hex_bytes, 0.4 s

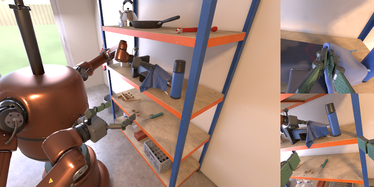R -85 358 488, 60 7 80, 80 2 -60, 138. L 96 333 1002, 88 38 30, 32 0 -95, 4. Camera 1455, 0 49 87, 100 1 0

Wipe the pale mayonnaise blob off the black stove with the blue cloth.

8008017FF7FF8008000017DA8DF5706D27E1888FFF
